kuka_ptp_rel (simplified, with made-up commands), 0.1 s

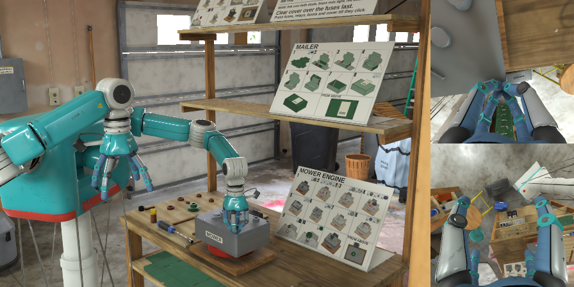R joints 73 75 -39 111 107 -113 -33, 384 -326 444, 1 1 -100, 0 100 1, 126, tips 0 -73 123, 72 0 123, 0 72 123, -72 0 123. L joints 76 31 -80 71 85 -77 -121, 528 135 159, 1 0 -100, 100 9 1, 0, tips 0 6 122, 7 0 122, 0 -6 122, -7 0 122. Torso joints 639. Base. Camera 906 -1187 751, -31 93 -21, 95 32 -2

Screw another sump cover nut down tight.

R: PTP_REL {A1 0.03, A2 0.00, A3 0.01, A4 0.08, A5 0.04, A6 -0.01, A7 0.09}
L: PTP_REL {A1 -0.07, A2 0.25, A3 0.04, A4 0.38, A5 -0.08, A6 0.14, A7 -11.61}
